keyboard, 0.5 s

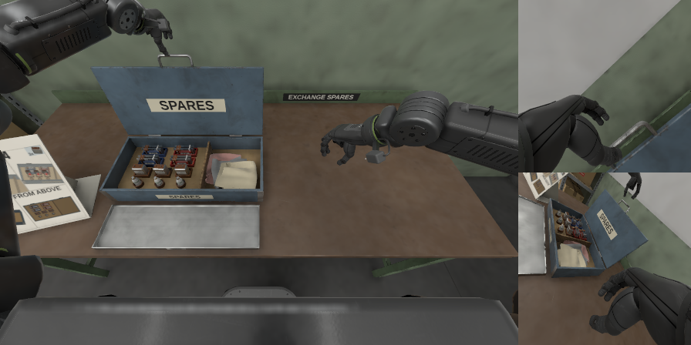R 193 393 324, 0 100 0, -64 0 76, 31, tips 13 17 104, 20 61 106, 5 61 105, -8 34 55, -18 33 50. L -267 249 627, 1 93 37, 0 37 -93, 45, tips 12 -10 105, 20 -68 105, 5 -69 105, -8 -33 55, -18 -33 50. Base. Head 0 55. Camera 657, 0 82 57, 100 0 0

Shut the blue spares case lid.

L> d1 f18 w7
